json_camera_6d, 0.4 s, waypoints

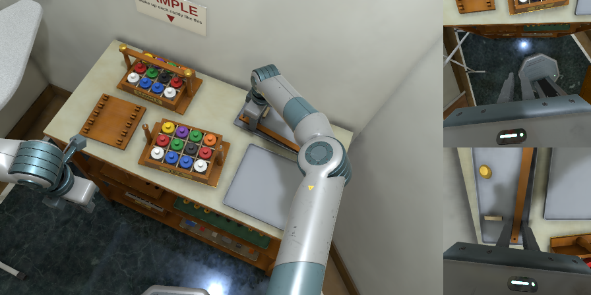R 116 -83 1227, -3 43 90, -54 75 -37, 25. L -330 140 851, -3 43 90, 96 28 -10, 17. Base. Camera 1087, 3 -43 -90
{"right": {"position": [0.116, -0.083, 1.227], "rotation": [0.839, 0.504, -0.207, -0.544, 0.751, -0.374], "gripper": 0.025}, "left": {"position": [-0.330, 0.140, 0.851], "rotation": [0.292, -0.860, 0.420, 0.956, 0.278, -0.096], "gripper": 0.017}, "base": [0.000, 0.000, 0.000]}

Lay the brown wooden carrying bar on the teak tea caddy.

{"right": {"position": [0.117, -0.088, 1.217], "rotation": [0.839, 0.504, -0.207, -0.544, 0.751, -0.374], "gripper": 0.000}, "left": {"position": [-0.330, 0.140, 0.851], "rotation": [0.292, -0.859, 0.420, 0.956, 0.278, -0.095], "gripper": 0.017}, "base": [0.000, 0.000, 0.000]}
